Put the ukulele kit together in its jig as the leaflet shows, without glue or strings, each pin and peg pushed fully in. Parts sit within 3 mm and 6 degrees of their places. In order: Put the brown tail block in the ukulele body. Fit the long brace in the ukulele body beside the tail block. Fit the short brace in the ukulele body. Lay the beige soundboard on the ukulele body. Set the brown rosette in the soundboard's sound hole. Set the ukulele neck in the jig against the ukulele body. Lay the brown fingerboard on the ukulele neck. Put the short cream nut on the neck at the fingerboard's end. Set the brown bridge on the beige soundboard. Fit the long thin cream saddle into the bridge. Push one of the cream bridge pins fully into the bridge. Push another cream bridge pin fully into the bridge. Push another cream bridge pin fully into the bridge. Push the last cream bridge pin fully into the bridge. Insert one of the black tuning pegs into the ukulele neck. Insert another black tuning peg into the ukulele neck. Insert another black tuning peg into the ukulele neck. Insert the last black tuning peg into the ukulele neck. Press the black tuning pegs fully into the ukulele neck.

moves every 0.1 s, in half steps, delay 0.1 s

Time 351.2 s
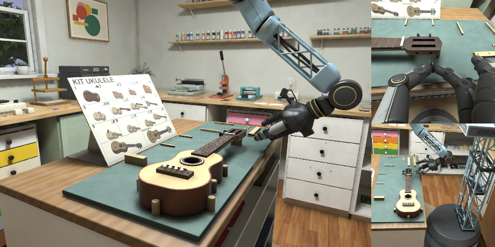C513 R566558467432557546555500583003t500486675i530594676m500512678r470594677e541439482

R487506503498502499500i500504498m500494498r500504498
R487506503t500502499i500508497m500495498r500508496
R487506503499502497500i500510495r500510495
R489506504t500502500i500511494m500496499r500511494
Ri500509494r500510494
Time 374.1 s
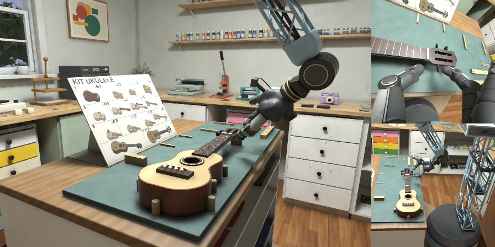C513 R549547455451569554546468583044t500465676i530625657m500533678r470624657e526401440

R463448475465504480500
R466452474467504481500
R463450472465504480500
R462448474463504479500
R462448474463504479500
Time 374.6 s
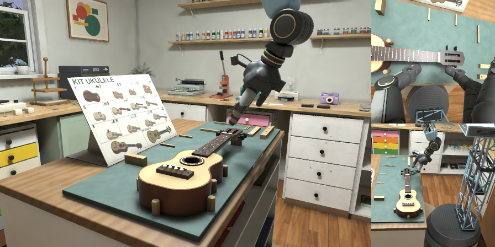C513 R541534447466588534545484588055t500460676i530625657m500538678r470624657e537368461

R463450472463502479500
R471462478470502485500
R484482492
hold
hold
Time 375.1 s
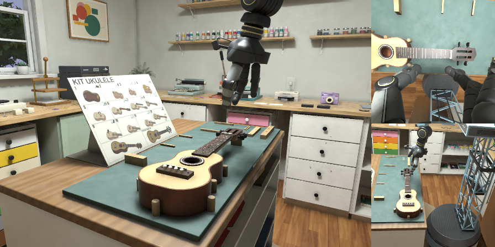C513 R535523441479597512546499589055t500460676i530625657m500538678r470624657e549347466

R496506503498506499500t500501500
R496522516496534494500t500502500i500499501m500497500r500499501
R496542529496564491500i500498502r500497503
R494552538495582488500i500499500m500498500r500500501
R495554540492586489500i500501499r500501499
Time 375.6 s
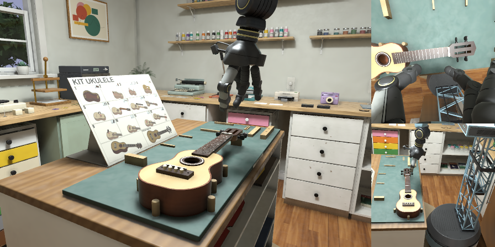C513 R535527444485598513565499576052t500461676i530624658m500537678r470624658e547350467

R496552543489588490500
R498552544488586492500i500505496r500501499
R496552543488586496500r500504496
R496554543487586498500i500502498
R498560544487584500500r500504497
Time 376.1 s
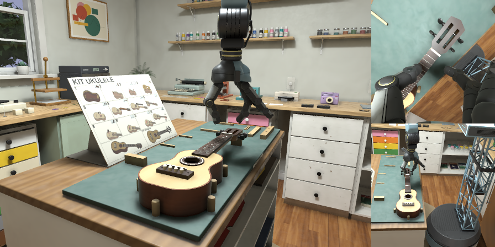C513 R535540454502600509600497509051t500462676i530625657m500536678r470622659e545362476

R496562543488576501500
R496558529493550501500r500502498
R495548515495524502500
R494528504
R494510504500502500500
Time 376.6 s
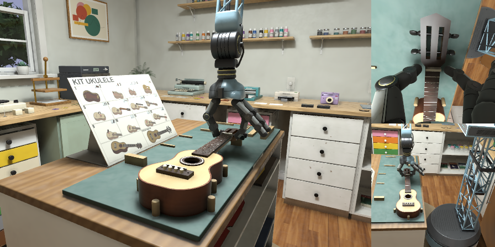C513 R535554461504600499590496456051t500462676i530625656m500536678r470625657e548377493

hold
R496502504
Rt500502500m500498500
Rt500505500m500495500
Rt500505500m500495500
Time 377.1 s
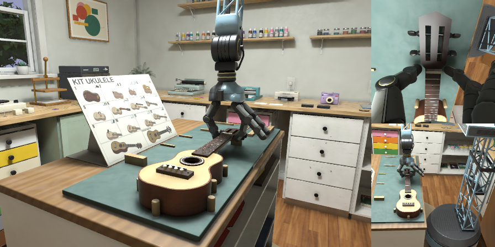C513 R535555461504600499589496455050t500462676i530625656m500535678r470625657e547378493

Rt500505500m500495500
Rt500505500m500495500
Rt500505500m500495500
Rt500505500m500495500
Rt500505500m500495500
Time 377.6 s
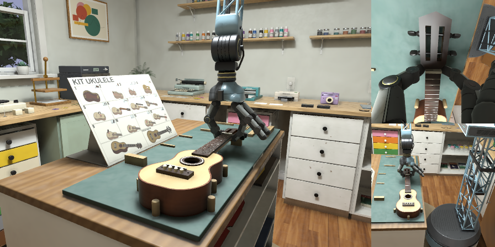C513 R535555461504600499589496455035t500469676i530625656m500528678r470625657e547378493

Rt500501500m500499500
Rt500503499i500497503m500495498r500497502
Rt500504499i500493506m500494498r500493506
Rt500505499i500493506m500493498r500493506
Ri500493506r500492506
Ri500492506r500492506
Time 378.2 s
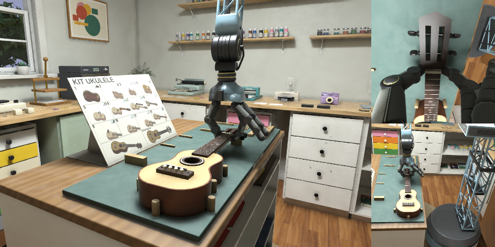C513 R535555461504600499589496455032t500471676i530620661m500526678r470620661e547378493

Rr500492506
Ri500497502r500492505
Ri500497502r500493504
Ri500496502
hold
